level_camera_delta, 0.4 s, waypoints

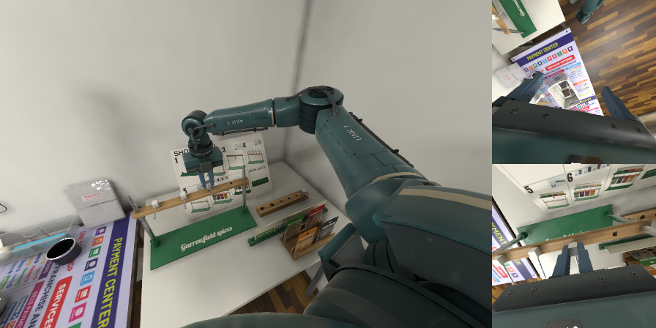R -130 375 415, 0 100 0, 91 0 42, 15. L -437 51 -17, 0 100 -1, -21 -1 -98, 110. Base. Head -35 35. Camera 604, 0 58 81, 100 0 0

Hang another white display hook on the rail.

R500518500500500500485 L500500500 E501500
